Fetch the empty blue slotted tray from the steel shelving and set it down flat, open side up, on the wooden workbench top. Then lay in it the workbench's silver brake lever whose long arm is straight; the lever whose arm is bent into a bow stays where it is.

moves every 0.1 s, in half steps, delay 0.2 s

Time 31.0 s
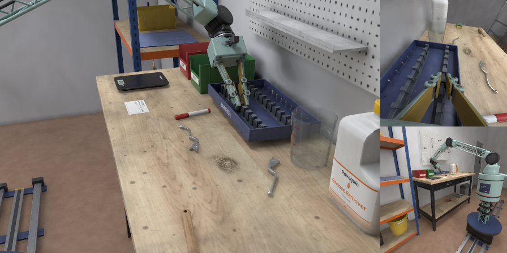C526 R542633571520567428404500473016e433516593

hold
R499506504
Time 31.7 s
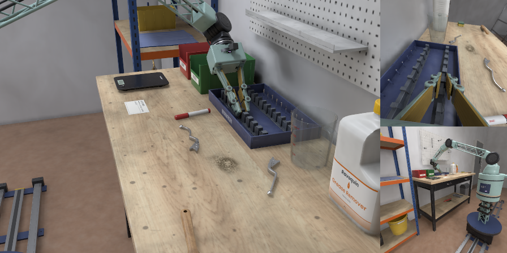C526 R543636571521567428404500472017e433517593

R500502500500500500500
hold
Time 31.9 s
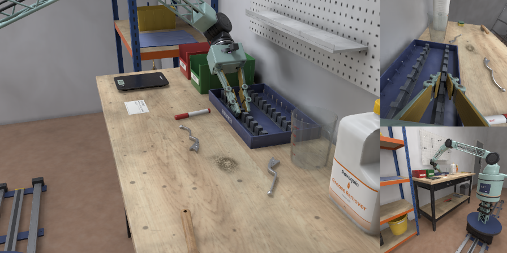C526 R543637572521567429404500472042e433517593

R499496502
R498472506
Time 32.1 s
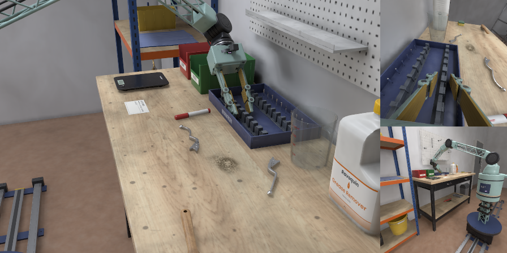C526 R543637572521567429404500472042e433517593

R498442508500498500500
R496422501502492501500
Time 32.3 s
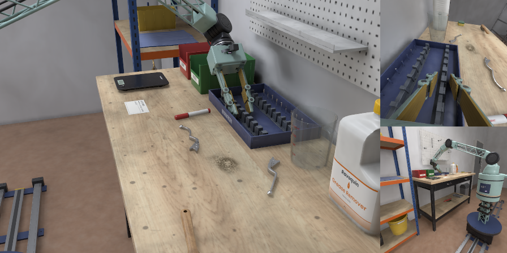C526 R542635572521567428404500472042e432516593

R498420485502486501500
R503440461502476501500
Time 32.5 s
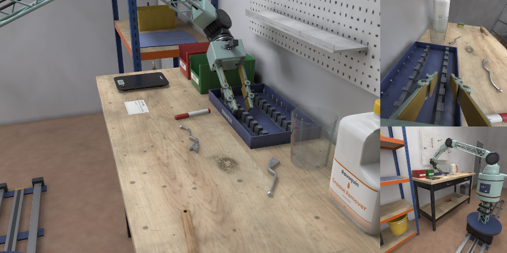C526 R542627573523567429405501469042e430509592

R507466446504468501500
R505480437505464504500
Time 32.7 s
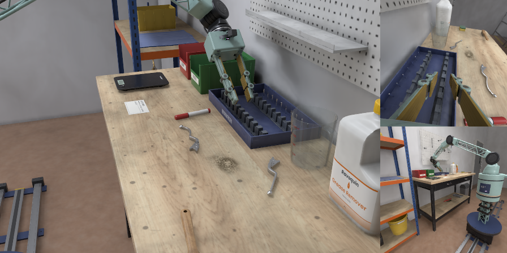C526 R542621570527567431407501464042e426500589

R507484438505462504500
R507486440507462506500
